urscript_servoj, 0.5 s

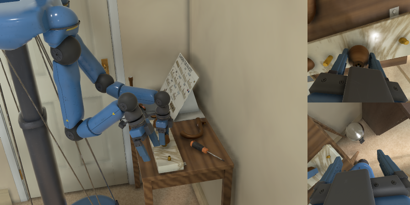R joints 40 -10 140 0 -108 0, 330 -426 219, 29 -24 -93, -64 -77 0, 94. L joints -45 33 59 0 -92 10, 469 -168 78, 0 0 -100, -57 -82 0, 55. Torso joints 771. Base. Camera 52 -1477 1009, 24 85 -47, 95 -30 -6
servoj([0.7018, -0.1682, 2.4368, 0.0049, -1.8831, -0.0055]) # right
rq_move(0) # right
servoj([-0.7803, 0.5736, 1.0229, -0.0027, -1.5973, 0.1764]) # left
rq_move(105) # left
set_torso([0.771])
set_base([0.000, 0.000, 0.0000])

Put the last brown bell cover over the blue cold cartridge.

servoj([-0.7810, 0.5760, 0.9870, -0.0024, -1.5627, 0.1772]) # left
rq_move(128) # left
